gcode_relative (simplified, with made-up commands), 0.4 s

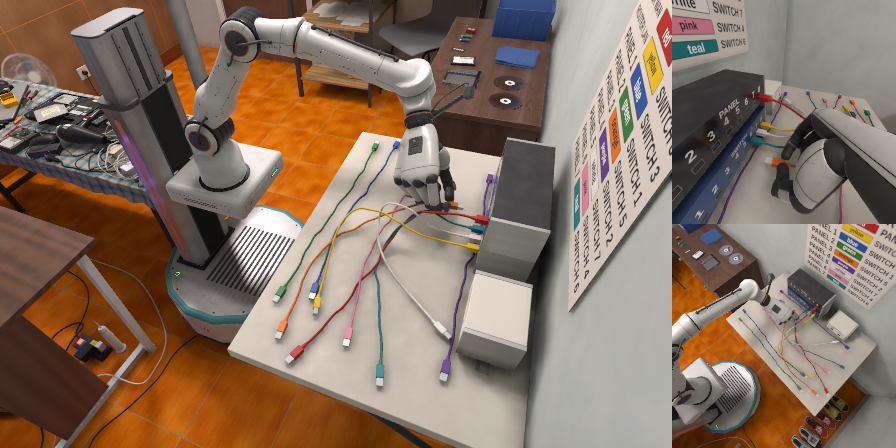R 800 -110 45, 49 -4 -87, -6 -100 1, 0, tips 25 51 154, 26 81 157, 9 64 89, -14 60 80, -31 59 72. Base. Camera 835 -800 698, -29 62 -73, 93 37 -5

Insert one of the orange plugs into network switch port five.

G91 G1 X39.7 Y-10.9 Z-8.9 A-0.3 B0.0 C-5.2 S0.0
